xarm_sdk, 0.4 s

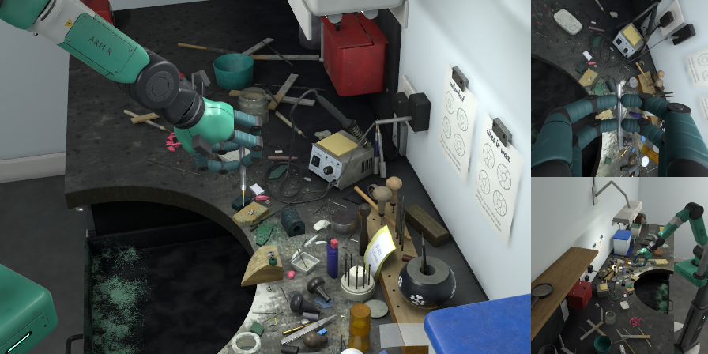R 240 535 196, 20 58 -79, 81 36 46, 3, tips 18 -10 129, 18 9 129, -18 9 130, -18 -10 130. Camera 911 -319 933, -48 65 -58, 82 57 -4
arm.set_servo_cartesian([240.1, 534.8, 195.9, 149.8, -23.5, 126.9])
arm.set_gripper_position(23)
arm.move_thumb(18.4, -10.0, 129.2)
arm.move_index(18.4, 9.4, 129.5)
arm.move_middle(-18.4, 9.3, 129.6)
arm.move_ring(-18.4, -9.9, 129.9)

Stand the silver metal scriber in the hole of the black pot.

arm.set_servo_cartesian([269.9, 526.5, 206.0, 147.0, -27.9, 122.0])
arm.set_gripper_position(0)
arm.move_thumb(18.4, -6.2, 127.0)
arm.move_index(18.4, 1.4, 124.4)
arm.move_middle(-18.4, 1.6, 125.0)
arm.move_ring(-18.4, -0.9, 124.8)
